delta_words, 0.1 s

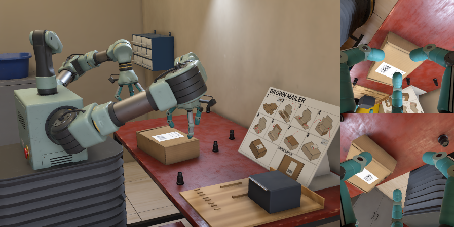R 46 424 1370, -3 96 26, -75 15 -64, 90, tips 0 -53 147, 46 27 147, -46 26 146. L -179 414 1701, 13 99 -8, -2 9 100, 44, tips 0 30 133, 26 -15 132, -26 -15 133. Base. Camera 604, -1 26 96, 100 3 0

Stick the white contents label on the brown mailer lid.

done
